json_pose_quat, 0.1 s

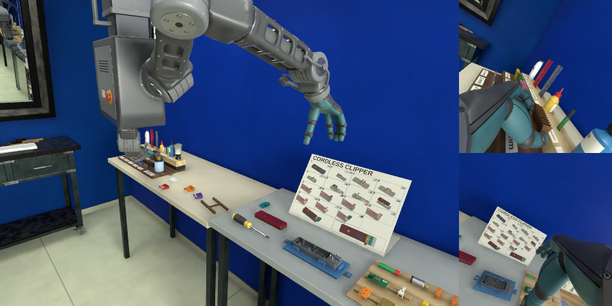R 392 -509 1341, 0 0 -100, 100 0 0, 96, tips 15 -12 123, 21 106 124, 4 106 125, -13 107 122. L 329 746 950, 91 18 -39, 17 -98 -7, 28, tips 16 -16 124, 15 -74 126, 6 -45 63, -10 -44 55. Base. Camera -276 -1020 1534, 54 79 -30, 83 -55 3
{"right": {"position": [0.392, -0.509, 1.341], "rotation": [0.000, -0.707, -0.707, 0.000], "gripper": 0.096, "thumb": [0.015, -0.012, 0.123], "index": [0.021, 0.106, 0.124], "middle": [0.004, 0.106, 0.125], "ring": [-0.013, 0.107, 0.122]}, "left": {"position": [0.329, 0.746, 0.950], "rotation": [0.073, -0.831, -0.051, -0.549], "gripper": 0.028, "thumb": [0.016, -0.016, 0.124], "index": [0.015, -0.074, 0.126], "middle": [0.006, -0.045, 0.063], "ring": [-0.010, -0.044, 0.055]}, "base": [0.000, 0.000, 0.000]}

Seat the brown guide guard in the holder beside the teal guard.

{"right": {"position": [0.392, -0.509, 1.340]}, "left": {"position": [0.328, 0.748, 0.945], "rotation": [0.048, -0.830, -0.066, -0.552], "gripper": 0.013, "thumb": [0.017, -0.031, 0.122], "index": [0.017, -0.060, 0.123], "ring": [-0.010, -0.043, 0.056]}}
